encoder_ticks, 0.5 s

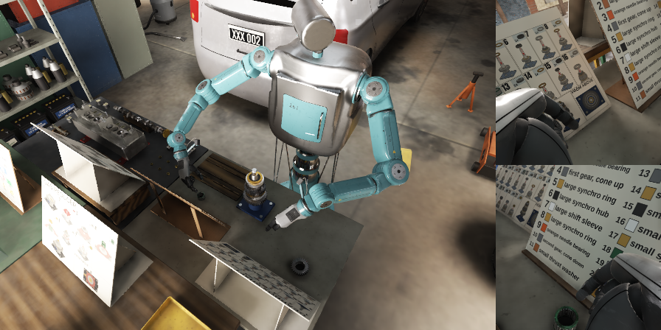R joints 46 50 -54 66 109 -47 -25, 528 -298 70, -18 47 -87, 93 36 0, 40, tips 15 9 125, 15 84 125, 7 44 74. L joints 48 37 -50 91 59 -52 30, 543 122 132, -12 -41 -91, -96 28 0, 55, tips 16 1 125, 15 -95 126, 6 -43 74. Torso joints 347. Base. Camera 1075 396 1105, -54 -40 -74, -56 83 -4
2575,2618,1438,2798,3288,1508,1769,40,15,9,125,15,84,125,7,44,74,2591,2466,1474,3088,2718,1453,2390,55,16,1,125,15,-95,126,6,-43,74,347,0,0,2048

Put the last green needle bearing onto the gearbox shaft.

2591,2502,1447,2633,3285,1500,1680,31,15,15,125,15,78,125,7,44,74,2591,2465,1474,3088,2718,1453,2390,56,16,1,125,15,-95,126,6,-43,74,347,0,0,2048
